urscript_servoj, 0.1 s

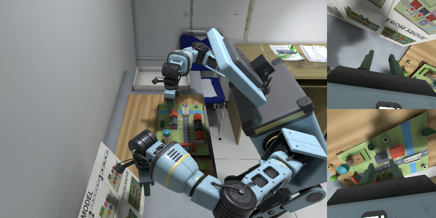R joints 138 40 -90 107 -75 96 -103, 484 -172 153, 0 0 -100, -17 -98 0, 44. L joints 139 48 -94 86 101 -99 49, 567 313 162, 0 0 -100, 18 -98 0, 43. Torso joints 334. Base. Camera 481 906 952, 3 -80 -60, -100 -3 -1
servoj([2.4063, 0.6983, -1.5723, 1.8637, -1.3170, 1.6741, -1.7891]) # right
rq_move(154) # right
servoj([2.4238, 0.8344, -1.6392, 1.5011, 1.7561, -1.7324, 0.8517]) # left
rq_move(154) # left
set_torso([0.334])
set_base([0.000, 0.000, 0.0000])

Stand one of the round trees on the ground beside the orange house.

servoj([2.3948, 0.5546, -1.5539, 1.8246, -1.3125, 1.6559, -1.6842]) # right
set_base([0.000, 0.000, -0.0001])
